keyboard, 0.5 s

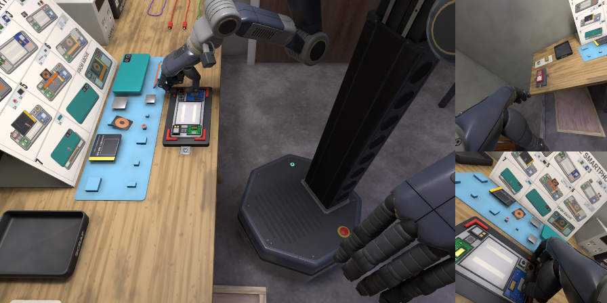R -126 555 600, 1 100 0, -100 1 0, 10, tips 18 29 106, 18 63 108, 7 45 64, -10 42 58, -22 42 52. L 167 304 117, 0 100 0, 89 0 45, 96, tips 15 12 123, 21 -106 124, 4 -106 125, -13 -107 122, -28 -104 102. Base. Camera 1420, -1 81 59, 100 1 0

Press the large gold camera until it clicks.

R> d17 r10 w3 l3 x1 thumb 0 2 0 index 0 1 0 middle -1 -1 8 ring 0 -3 5 little 0 -1 3
